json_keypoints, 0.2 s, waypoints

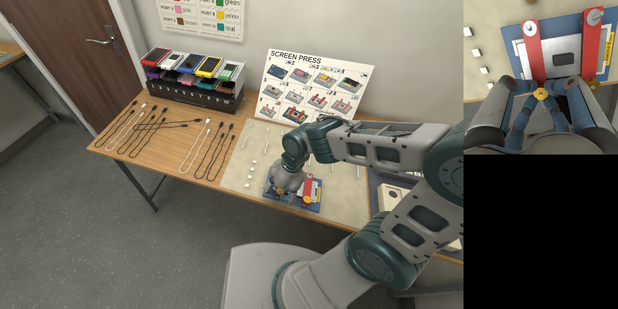R 352 51 57, 0 1 -100, -90 -43 0, 23, tips 0 -21 157, 21 0 158, 0 21 158, -21 0 157. Base. Camera 13 173 690, 59 8 -80, 13 -99 0
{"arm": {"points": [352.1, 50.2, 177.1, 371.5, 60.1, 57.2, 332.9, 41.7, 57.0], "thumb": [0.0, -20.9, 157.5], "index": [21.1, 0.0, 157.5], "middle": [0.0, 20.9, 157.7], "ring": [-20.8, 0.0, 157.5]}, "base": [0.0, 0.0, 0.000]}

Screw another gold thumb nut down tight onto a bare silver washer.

{"arm": {"points": [351.4, 50.7, 177.4, 363.5, 45.4, 57.5, 340.4, 56.8, 57.4], "thumb": [0.0, -5.9, 150.5], "index": [-0.9, 0.0, 145.5], "middle": [0.0, -3.1, 144.7], "ring": [1.2, 0.0, 145.5]}, "base": [0.4, 0.0, 0.000]}
